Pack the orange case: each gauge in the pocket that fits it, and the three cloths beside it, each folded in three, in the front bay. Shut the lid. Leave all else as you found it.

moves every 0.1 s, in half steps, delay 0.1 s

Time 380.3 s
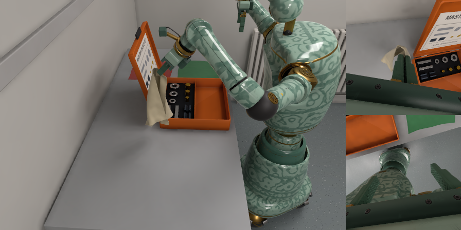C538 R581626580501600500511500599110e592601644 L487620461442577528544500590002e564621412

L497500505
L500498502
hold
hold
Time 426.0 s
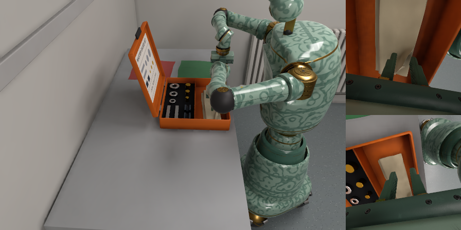C538 R559684560500600500600500492028e567630633 L550706517500600500600500492028e542640446

hold
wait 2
L500502500
L500504498500500500497
L499506496
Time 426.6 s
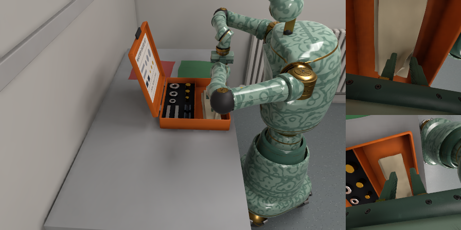C538 R559684560500600500600500492028e567630633 L550707516500600500600500492028e542641446

L499506496
L500504498
hold
hold
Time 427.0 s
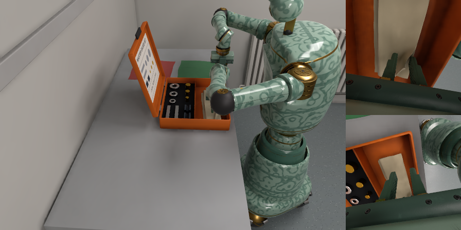C538 R559684560500600500600500492028e567630633 L549708516500600500600500492025e543642445

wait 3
L500498500500500500494
hold
hold
L502500500
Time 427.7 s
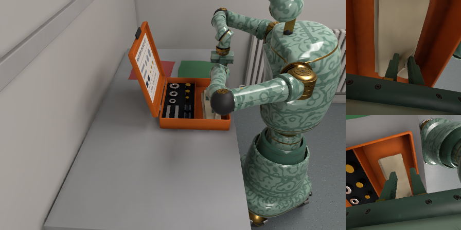C538 R559684560500600500600500492028e567630633 L549708516500600500600500492019e543642445

L502500500500500500494
hold
L500500500500500500495
hold
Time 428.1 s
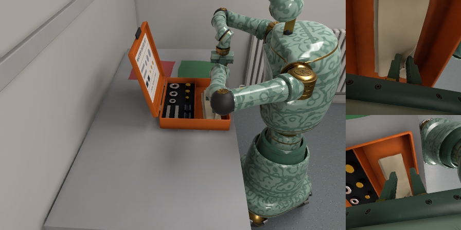C538 R559684560500600500600500492028e567630633 L549708516500600500600500492007e543642445

hold
L502498500
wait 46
L500500500500500500495
hold
hold
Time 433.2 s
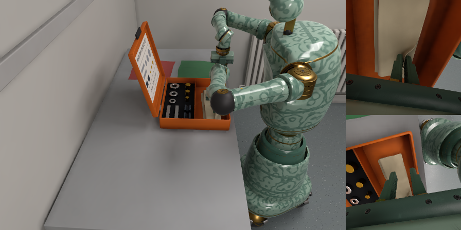C538 R559684560500600500600500492028e567630633 L549708516500600500600500492002e543642445

L502498500
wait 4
L502496500
L502492500
L500488498
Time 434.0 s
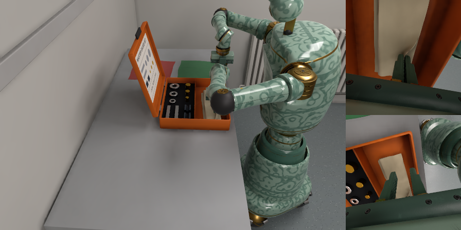C538 R559684560500600500600500492028e567630633 L549708516500600500600500492002e543641445

L500486498
L500486498
L502490500
L502494500
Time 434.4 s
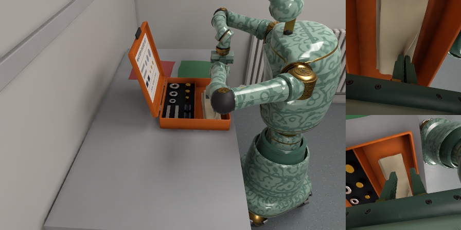C538 R559684560500600500600500492028e567630633 L549705515500600500600500492002e543640445

hold
hold
hold
L500500500500500500527
hold
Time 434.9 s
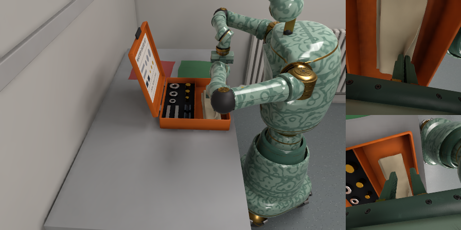C538 R559684560500600500600500492028e567630633 L549705515500600500600500492002e543640445

hold
hold
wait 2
L502498498
L501496496500500500492
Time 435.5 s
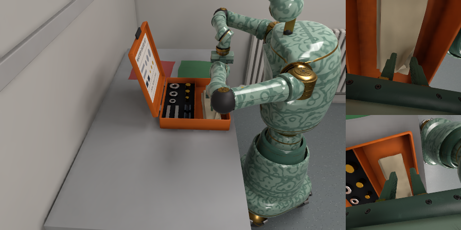C538 R559684560500600500600500492028e567630633 L549705515500600500600500492029e543640445

L501492494
L502490491500500500487
L502490489
L502492489500500500494
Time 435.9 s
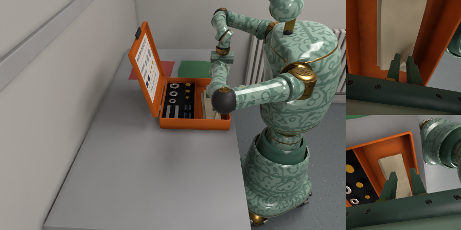C538 R559684560500600500600500492028e567630633 L549703514500600500600500492015e543639443

L502494489
L502498489500500500493
L502502489
L502506489
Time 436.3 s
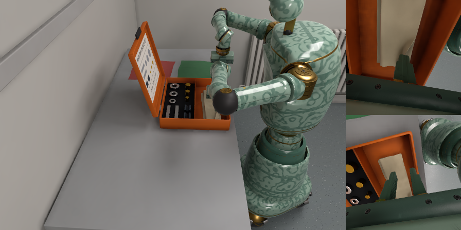C538 R559684560500600500600500492028e567630633 L550703512500600500600500492000e544638441

L503508493
L503510495
L505510497
L505512497
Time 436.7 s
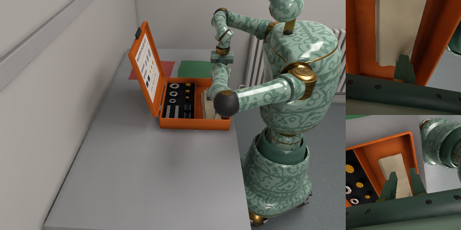C538 R559684560500600500600500492028e567630633 L550705510500600500600500493000e545639439

L505512497
L505512497
L505510497
L507510494
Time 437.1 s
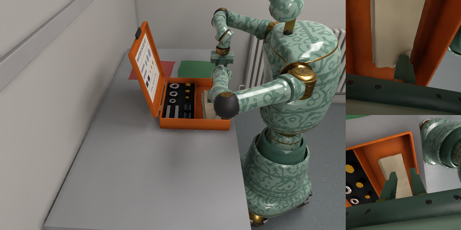C538 R559684560500600500600500492028e567630633 L551707510500600500600500492000e545641439

L507510494
L505510495
L505508497
L504506497
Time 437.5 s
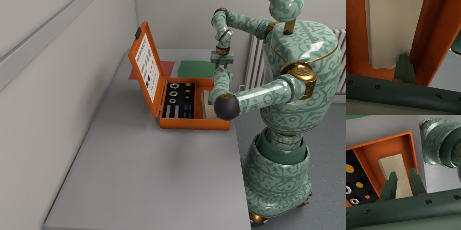C538 R559684560500600500600500492028e567630633 L552710509500600500600500493000e545642438

hold
hold
hold
L502494500
L502490500500500500510
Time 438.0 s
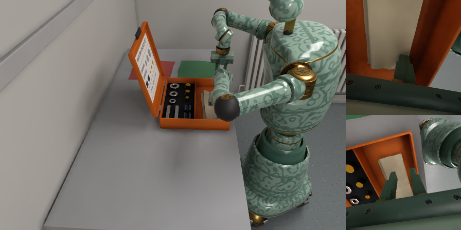C538 R559684560500600500600500492028e567630633 L552710508500600500600500492000e545643438

L502482498500500500507
L504474497
L501466496500500500504
L499458496500500500513
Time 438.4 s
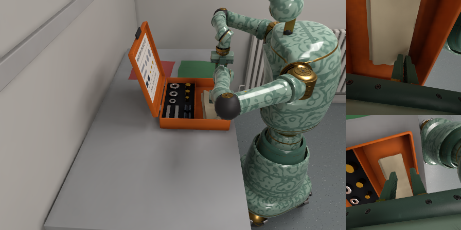C538 R559684560500600500600500492028e567630633 L553706508500600500600500492004e546641437

L494452493
L490448492500500500506
L490450492
L493454493500500500505
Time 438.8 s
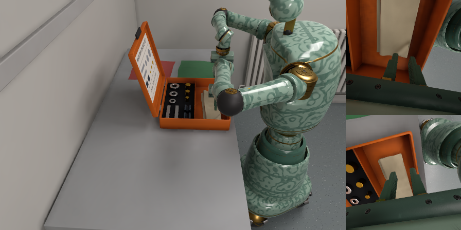C538 R559684560500600500600500492028e567630633 L551696507500600501600500492023e547635435

L493462495
L493470495
L497480496
L498488498
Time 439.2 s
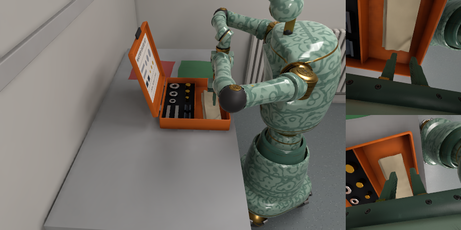C538 R559684560500600500600500492028e567630633 L550689505500600501600500492028e548630433

hold
L500498500
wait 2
B500498500
B500492500
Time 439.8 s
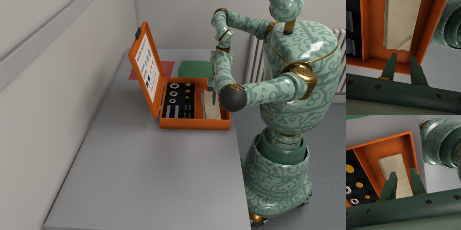C538 R559684560500600500600500492028e567630633 L549688505500600501600500492028e548629433

R502498502 B501483500
B501473500
B501464500
B501456501
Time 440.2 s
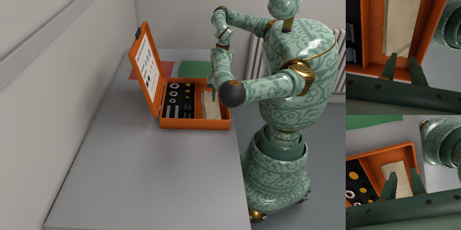C538 R560684569500600500600500492028e567630639 L550688514500600501600500492028e548629440

B502450501
B502444500
B502439500
B502435500
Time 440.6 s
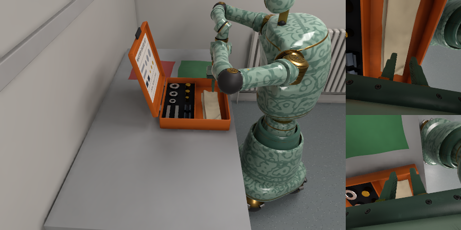C538 R562684590500600500600500493028e568630659 L551688535500600501600500492028e550629460

R502500502 B502433500
B502433501
B502434501
B502437500
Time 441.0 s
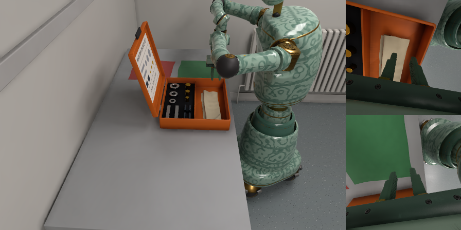C538 R564684618500600500600500493028e570630687 L554688563500600501600500493028e552629487

B502440500
B502445500
B502452501
B501459500
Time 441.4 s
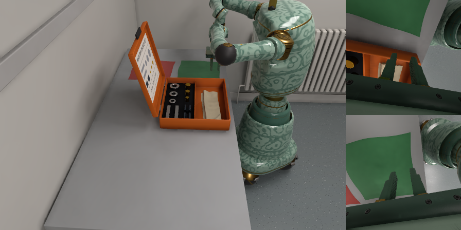C538 R565684643500600500600500493028e572630712 L555688588500600500600500493028e554629513

B501467500
B501476500
B500486500
L501500496500500500500
